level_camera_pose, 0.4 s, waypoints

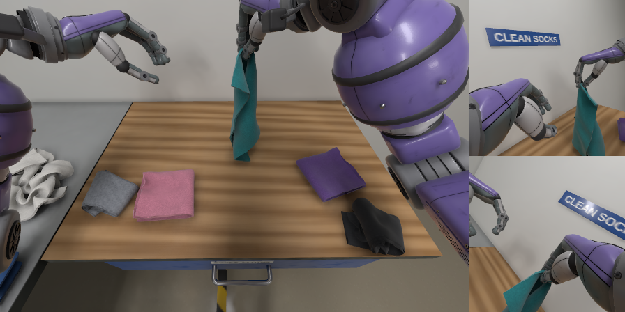R 20 147 400, -22 88 42, -41 -48 78, 0, tips 14 40 126, 18 54 126, 3 50 127, -12 47 122. L -150 165 363, 60 78 19, -31 44 -84, 30, tips 15 -24 125, 21 -70 126, 4 -70 125, -13 -70 122. Base. Head 0 50. Camera 1255, 0 77 64, 100 0 0
R505537350478588542459452578000t500500500i500500500m500500500r500500500 L462541341560578519469544416030t500500500i500500500m500500500r500500500 B500500500 E500500

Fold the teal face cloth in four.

Rt504527489i501485494m502491496 L468541340569571516486535407030 E500499
